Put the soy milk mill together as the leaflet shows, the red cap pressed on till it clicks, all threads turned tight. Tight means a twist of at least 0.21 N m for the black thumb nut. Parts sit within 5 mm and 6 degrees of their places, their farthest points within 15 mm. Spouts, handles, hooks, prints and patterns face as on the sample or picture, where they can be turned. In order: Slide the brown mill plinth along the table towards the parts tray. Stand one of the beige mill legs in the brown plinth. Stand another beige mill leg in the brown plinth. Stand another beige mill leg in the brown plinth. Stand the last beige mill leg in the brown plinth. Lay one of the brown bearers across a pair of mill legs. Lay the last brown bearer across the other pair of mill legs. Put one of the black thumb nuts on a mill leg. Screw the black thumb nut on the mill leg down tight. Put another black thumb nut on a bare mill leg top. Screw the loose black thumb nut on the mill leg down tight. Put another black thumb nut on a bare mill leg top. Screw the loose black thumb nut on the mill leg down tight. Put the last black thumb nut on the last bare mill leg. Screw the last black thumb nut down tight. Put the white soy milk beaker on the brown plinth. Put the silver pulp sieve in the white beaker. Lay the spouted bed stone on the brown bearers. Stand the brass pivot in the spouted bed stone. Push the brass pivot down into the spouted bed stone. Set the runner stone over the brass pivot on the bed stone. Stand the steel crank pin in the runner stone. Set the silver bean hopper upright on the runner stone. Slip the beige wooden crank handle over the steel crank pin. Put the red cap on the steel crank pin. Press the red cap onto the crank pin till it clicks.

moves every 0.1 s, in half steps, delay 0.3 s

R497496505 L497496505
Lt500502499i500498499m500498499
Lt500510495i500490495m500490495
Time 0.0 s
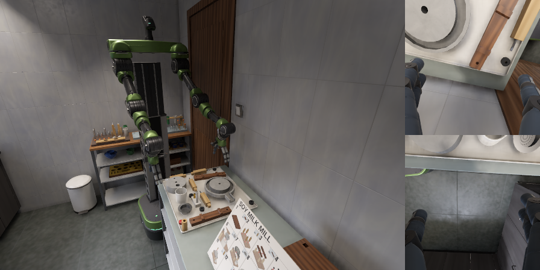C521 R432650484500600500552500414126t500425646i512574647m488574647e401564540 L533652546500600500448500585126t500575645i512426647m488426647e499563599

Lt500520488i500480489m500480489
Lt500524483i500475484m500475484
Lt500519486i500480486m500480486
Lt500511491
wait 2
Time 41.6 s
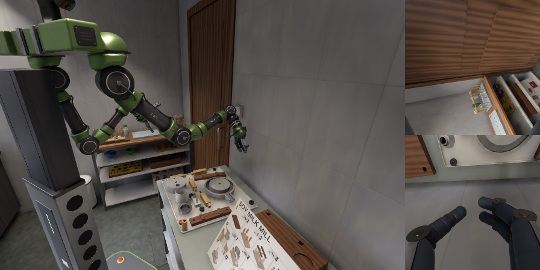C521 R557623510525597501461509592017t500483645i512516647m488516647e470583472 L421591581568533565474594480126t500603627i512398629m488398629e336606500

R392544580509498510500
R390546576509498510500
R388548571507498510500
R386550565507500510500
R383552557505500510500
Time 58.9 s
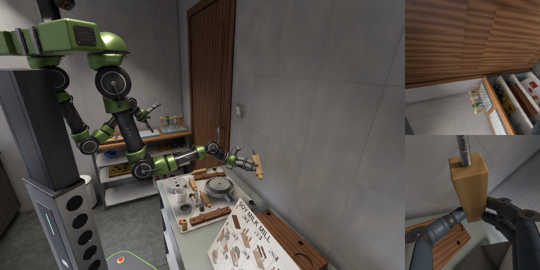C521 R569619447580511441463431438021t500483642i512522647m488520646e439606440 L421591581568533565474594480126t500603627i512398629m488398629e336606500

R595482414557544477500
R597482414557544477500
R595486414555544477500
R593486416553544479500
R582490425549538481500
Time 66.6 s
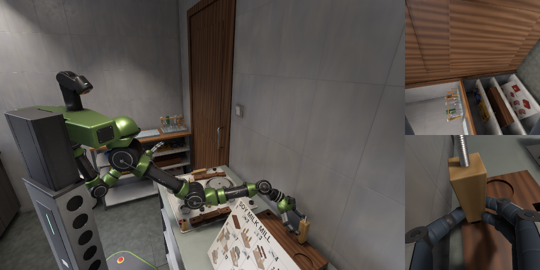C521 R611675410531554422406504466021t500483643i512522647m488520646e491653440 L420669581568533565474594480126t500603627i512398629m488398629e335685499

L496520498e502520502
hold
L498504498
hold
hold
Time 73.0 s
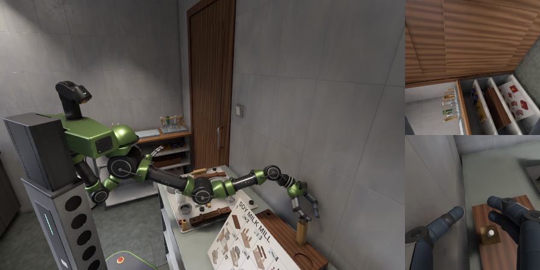C521 R618653406531555423406507467034t500478646i512529647m488530647e502644438 L419676580569532565474595481126t500603627i512398629m488398629e336691500

R521498517t500481499
R521484517
R521474517t500481499
R521472519t500480498
hold
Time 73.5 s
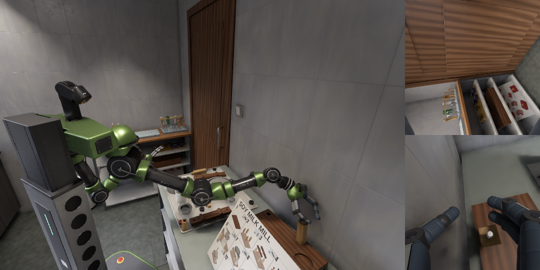C521 R618654405531556423406507467039t500473645i512529647m488530647e501644438 L419676580569532565474595481126t500603627i512398629m488398629e336691500

Rt500479498
hold
Rt500477498
hold
R524478527502508500500t500476498
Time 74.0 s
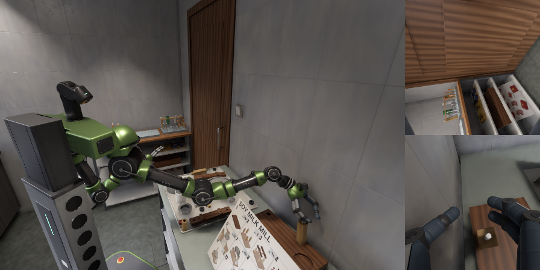C521 R618653405529555421406502466039t500473645i512529647m488530647e502644438 L420675580569532565474595481126t500603627i512398629m488398629e336691500

R526476529
R526484531
R526496531504508498500
R526506529
R526514529
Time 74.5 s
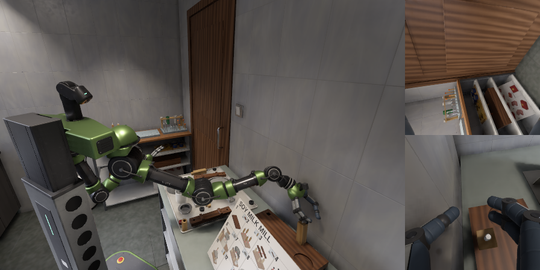C521 R618653404529554421406501465039t500473646i512529647m488530647e502643438 L420675580569532565474595481126t500603627i512398629m488398629e336691500

R524522529
R524530529
R524536529
R524540529
R526540529
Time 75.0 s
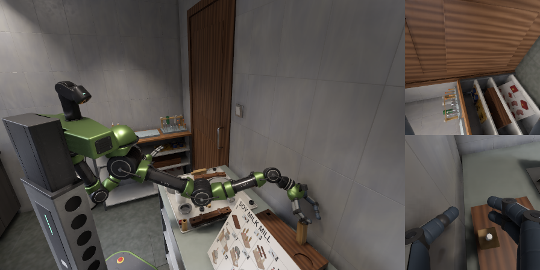C521 R618654404532555423406507466042t500470646i512529647m488530647e501645438 L419675580569532565474595481126t500603627i512398629m488398629e336691500

R512514503500500502500i500501500 B500500500
R512512503
Rt500483498
Rt500487498
R513500513t500489498
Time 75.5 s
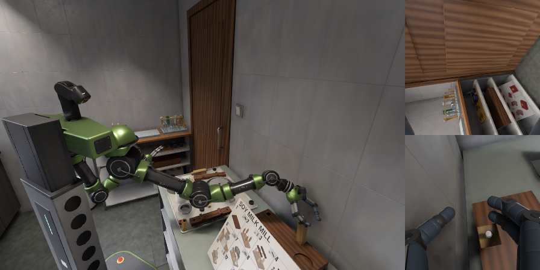C521 R618657404537556426408512463049t500464645i512529647m488530647e498650436 L420676580569533565474594480126t500603627i512398629m488398629e336691500

R515500515496508508500t500491499
Rt500493499
Rt500494499
Rt500495499
Rt500495499
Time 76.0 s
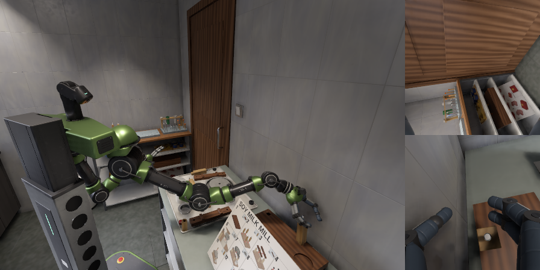C521 R618657404537556425408511463049t500463645i512530647m488530647e498650436 L420676580569532565474595480126t500603627i512398629m488398629e336691500

R511502509t500496500
R500502504t500498500i500501500m500501500
R490500501
R484502501494506506500t500497500
R480504503490504505500i500501500m500501500
R480508509482500503500t500499500
R481514515476498501500t500501500 L494498498
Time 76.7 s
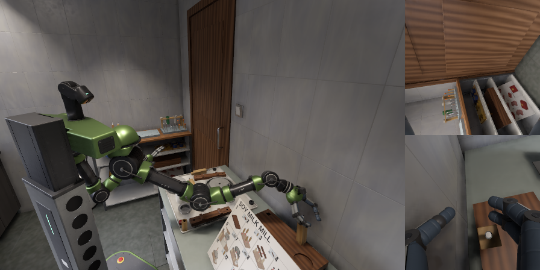C521 R617657405535556425407510464047t500466645i512530647m488530647e498650437 L421676581568533565473594480126t500603627i512398629m488398629e336691500

R483522523468496500500t500503500
R486528527464494500500
R486530527466494500500
R487524523470494500500
R489516517478496499500
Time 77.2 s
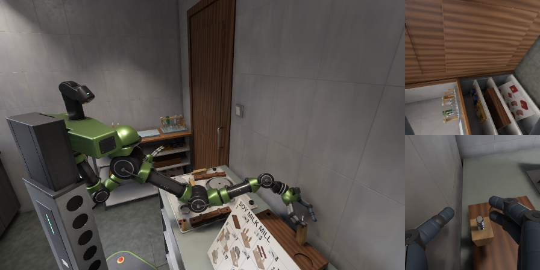C521 R614661408536542416408502462047t500467645i512531647m488531647e494656440 L420676580568533565474594480126t500603627i512398629m488398629e336691500

R493510510484496499500
hold
R496500502
hold
hold
